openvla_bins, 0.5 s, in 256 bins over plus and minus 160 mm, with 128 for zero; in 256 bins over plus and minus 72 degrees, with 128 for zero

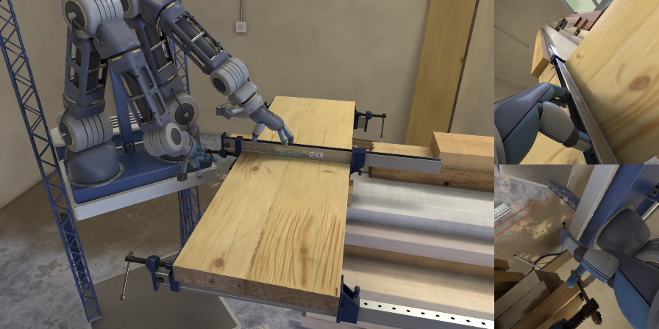R -90 -17 1121, 87 16 46, -46 1 89, 0, tips 72 60 67, 17 27 90, 3 104 102, -12 102 97. L 62 -40 1022, 3 88 48, -98 -8 19, 81, tips 12 10 103, 18 -86 105, 3 -85 105, -11 -86 102. Camera 1635, -1 -87 -49

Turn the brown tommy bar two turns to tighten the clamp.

129 80 107 128 128 128 0 128 128 128 129 142 138 128 128 128 128 128 128 128 128 128 128 128 128 217 128 128 128 128 128 128 128 127 128 128 128 128
